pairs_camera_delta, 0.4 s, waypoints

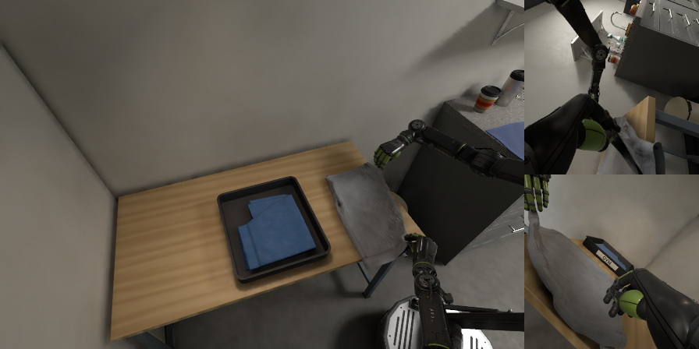R 543 -35 1261, -34 77 54, -79 8 -61, 0, tips 15 71 113, 24 54 122, 5 37 120, -12 49 121, -28 50 109. L 550 254 1015, -8 -5 100, -64 77 -1, 0, tips 12 -44 123, 21 -48 125, 4 -52 128, -12 -47 122, -27 -49 109. Base. Camera 1029, -4 -66 -75

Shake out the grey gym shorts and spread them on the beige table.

R: position x=+3 y=+3 z=+4 rotation rx=-0.1 ry=-0.2 rz=-0.3 thumb thumb_x=+2 thumb_y=-4 thumb_z=+0 index index_x=-3 index_y=-3 index_z=-1 middle middle_x=-1 middle_y=+7 middle_z=+3 ring ring_x=+0 ring_y=+2 ring_z=+0 little little_x=+1 little_y=+3 little_z=+0 | L: position x=+1 y=+2 z=+4 rotation rx=+0.4 ry=-0.3 rz=+0.6 thumb thumb_x=+11 thumb_y=-40 thumb_z=-27 index index_x=-4 index_y=+24 index_z=-14 middle middle_x=+1 middle_y=+18 middle_z=-10 ring ring_x=+0 ring_y=-1 ring_z=+0 little little_x=+0 little_y=+0 little_z=+0 | base forward=+0 left=+0 turn_left=+0.0
